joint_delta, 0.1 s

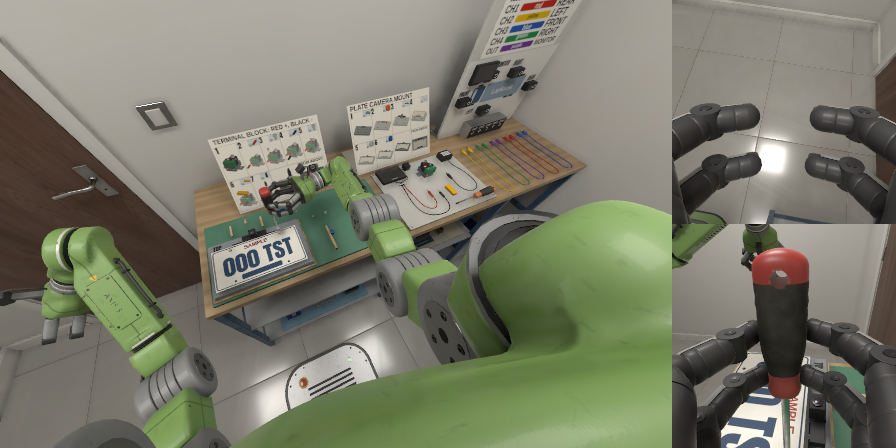R joints 7 35 34 8 133 -134 34, 588 -15 221, -18 98 -5, 98 18 0, 25, tips 18 -20 147, 18 20 147, -18 17 145, -18 -17 147. L joints 18 -9 58 74 4 -135 -160, 436 499 216, -10 70 -71, 99 15 0, 30, tips 18 23 130, 18 -23 131, -18 -23 130, -18 23 130. Torso joints 784. Base. Camera 101 -28 759, 52 -22 -82, -39 -92 0

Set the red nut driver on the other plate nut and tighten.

R500506487501497502492485t500528487i501461478m501464479r501536480 L500501500499500500500501t500500500i500500499m500500500r500500500
